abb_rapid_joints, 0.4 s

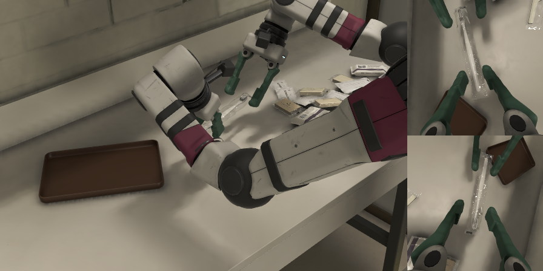R joints 62 -7 55 38 -94 -75, 577 44 104, 3 59 -81, 96 22 19, 46. L joints 39 26 70 -127 90 -71, 559 159 85, 27 -48 -83, -96 -23 -18, 31. Torso joints 819. Camera -179 759 663, 66 -53 -54, -64 -76 -5
T_ROB_R: MoveAbsJ [61.6,-6.9,55.2,37.5,-94.0,-75.3], vmax, fine, tool0;
T_ROB_R: g_MoveTo 46.0;
T_ROB_L: MoveAbsJ [39.3,25.5,70.1,-127.0,89.9,-71.3], vmax, fine, tool0;
T_ROB_L: g_MoveTo 30.8;
Set_torso [819.2];

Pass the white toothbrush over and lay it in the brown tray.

T_ROB_R: MoveAbsJ [61.3,-5.5,57.6,38.8,-96.3,-74.7], vmax, fine, tool0;
T_ROB_L: MoveAbsJ [38.6,27.8,73.3,-134.2,88.7,-49.1], vmax, fine, tool0;
T_ROB_L: g_MoveTo 0.0;
